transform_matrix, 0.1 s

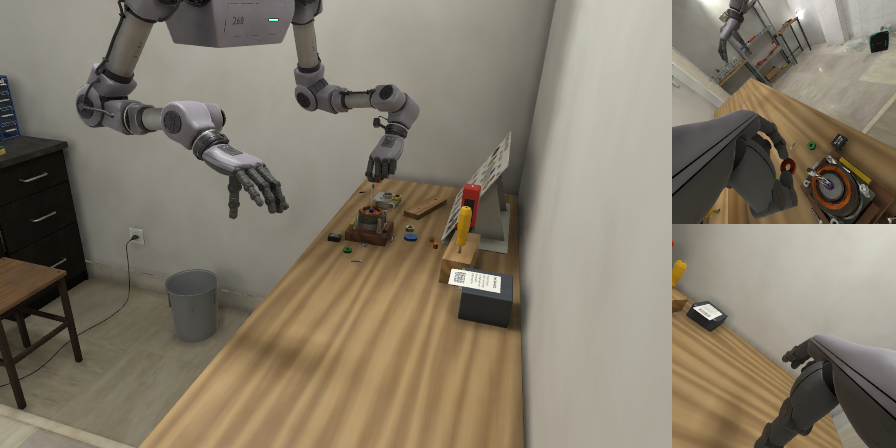R 322 -291 287, 35 -7 -93, 93 13 34, 96, tips 15 -12 123, 26 105 124, 5 106 125, -16 106 122, -40 102 103. L 296 257 183, 0 0 -100, -3 100 0, 8, tips 15 -29 109, 22 -59 110, 5 -44 66, -12 -41 59, -27 -39 54. Base. Camera 926 -951 658, -49 77 -41, 84 55 3
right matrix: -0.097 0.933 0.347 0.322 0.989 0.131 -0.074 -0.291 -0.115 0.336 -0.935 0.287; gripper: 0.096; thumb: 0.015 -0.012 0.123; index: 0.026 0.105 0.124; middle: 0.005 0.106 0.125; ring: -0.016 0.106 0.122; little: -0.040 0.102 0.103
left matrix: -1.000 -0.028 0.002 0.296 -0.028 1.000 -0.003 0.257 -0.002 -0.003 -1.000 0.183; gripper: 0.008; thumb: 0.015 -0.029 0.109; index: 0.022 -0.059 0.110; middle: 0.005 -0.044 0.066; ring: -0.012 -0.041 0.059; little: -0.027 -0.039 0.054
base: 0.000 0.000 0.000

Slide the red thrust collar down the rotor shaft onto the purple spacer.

right matrix: -0.096 0.933 0.348 0.323 0.989 0.130 -0.076 -0.291 -0.116 0.336 -0.935 0.287
left matrix: -1.000 -0.011 0.002 0.281 -0.011 1.000 -0.003 0.259 -0.002 -0.003 -1.000 0.183; gripper: 0.000; thumb: 0.016 -0.033 0.107; index: 0.022 -0.054 0.107; ring: -0.011 -0.041 0.059
